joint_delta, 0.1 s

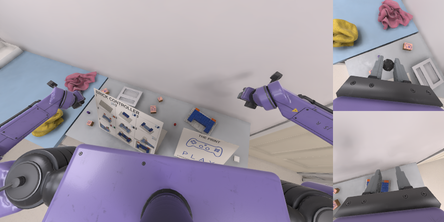R joints 98 85 76 136 27 90 49, 466 -326 287, 53 -18 -83, -32 -95 0, 40. L joints 103 115 58 126 18 73 51, 384 550 197, 41 41 -81, 70 -71 0, 30. Torso joints 831. Base. Head 8 64. Camera 111 9 766, 43 6 -90, 14 -99 0

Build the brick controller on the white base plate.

R500501500500500500500500 L528442555482580521406490 B500500500
